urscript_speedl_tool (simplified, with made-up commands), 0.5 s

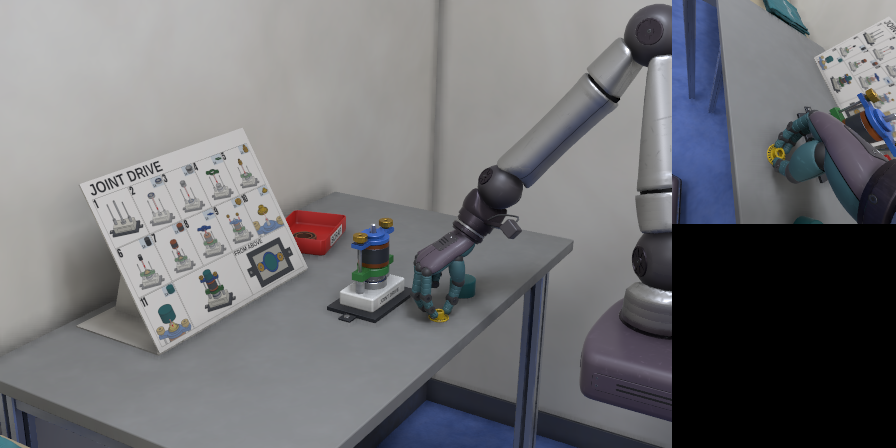R 177 731 1543, 0 100 0, -95 0 -30, 12, tips 15 31 124, 24 58 125, 6 58 125, -10 40 65, -21 39 59. Base. Camera 749, 0 35 94, 100 0 0

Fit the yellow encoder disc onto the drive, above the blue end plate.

speedl(in_tool([-0.002, 0.003, -0.076, 0.00, 0.00, 0.00]), a=5)
rq_move(255)
set_thumb([0.000, 0.009, -0.002])
set_index([0.001, -0.003, 0.000])
set_middle([-0.002, -0.002, 0.000])
set_ring([0.000, 0.000, -0.007])
set_little([0.001, 0.000, -0.008])
set_base([0.000, 0.000, 0.000])
